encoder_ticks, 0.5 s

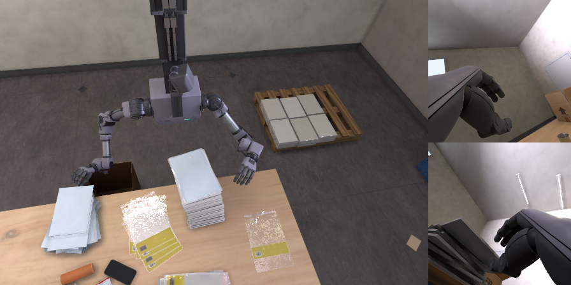R joints -38 43 83 65 77 -15, 286 -643 61, 88 -46 -9, 8 -4 100, 31, tips 15 24 124, 22 69 126, 5 70 125, -13 70 122, -33 71 110. L joints 29 35 123 63 -43 10, 589 242 437, 63 -63 -45, -49 12 -86, 40, tips 15 -19 124, 23 -74 126, 5 -75 125, -13 -75 122, -34 -75 109. Torso joints 349. Base. Camera 1175 -42 1608, -57 15 -81, 18 98 6
1616,2539,2992,2793,2925,1873,31,15,24,124,22,69,126,5,70,125,-13,70,122,-33,71,110,2376,2450,3449,2764,1554,2159,40,15,-19,124,23,-74,126,5,-75,125,-13,-75,122,-34,-75,109,349,0,0,2048

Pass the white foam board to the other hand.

1685,2538,2941,2779,2884,1894,20,15,29,124,23,65,125,5,66,125,-13,65,122,-32,66,110,2376,2450,3449,2764,1555,2159,41,15,-19,124,23,-74,126,5,-75,125,-13,-75,122,-34,-75,109,349,0,0,2048
